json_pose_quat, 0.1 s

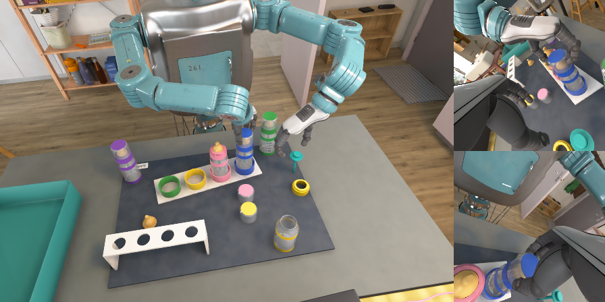R 476 42 163, 0 0 -100, -77 64 0, 42, tips 15 17 124, 21 73 125, 3 74 125. L 579 151 181, 0 0 -100, -17 99 0, 61, tips 15 -9 124, 21 -84 126, 4 -84 125. Base. Camera 1061 -136 734, -68 14 -72, 25 97 -5
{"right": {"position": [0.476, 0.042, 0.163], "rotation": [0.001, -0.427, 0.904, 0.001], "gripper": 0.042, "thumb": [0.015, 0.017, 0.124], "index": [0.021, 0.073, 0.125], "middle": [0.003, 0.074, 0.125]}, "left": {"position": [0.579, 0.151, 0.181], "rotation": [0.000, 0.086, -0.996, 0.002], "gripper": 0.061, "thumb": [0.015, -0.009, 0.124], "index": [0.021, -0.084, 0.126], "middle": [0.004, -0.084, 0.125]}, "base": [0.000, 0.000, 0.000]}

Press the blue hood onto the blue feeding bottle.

{"right": {"position": [0.476, 0.042, 0.162], "gripper": 0.029, "thumb": [0.015, 0.021, 0.124], "index": [0.021, 0.072, 0.124], "middle": [0.003, 0.073, 0.124]}, "left": {"position": [0.580, 0.151, 0.181], "thumb": [0.015, -0.008, 0.124], "index": [0.020, -0.084, 0.126], "middle": [0.004, -0.085, 0.125]}}
